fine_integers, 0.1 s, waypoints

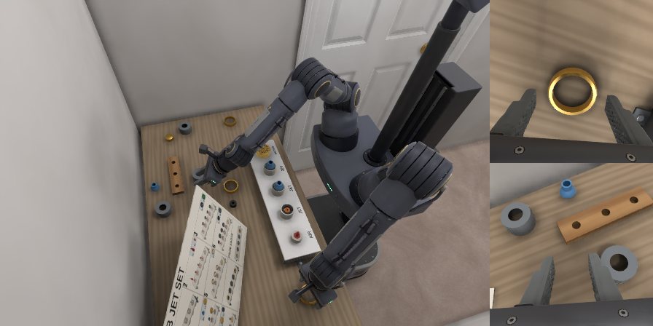R 654 -65 917, 64 -25 -73, -36 -93 0, 37. L 390 392 858, 0 0 -100, 21 -98 0, 76. Base. Camera 648 570 1812, -16 -59 -79, -97 25 0
65408,-6545,91737,27558,-5069,10852,3675,39000,39220,85778,31203,3251,-58,7566,0,0,0

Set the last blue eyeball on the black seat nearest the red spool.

68481,-7669,91143,27486,-5292,10893,3675,38985,39237,85810,31208,3251,-72,7566,58,-3,-1
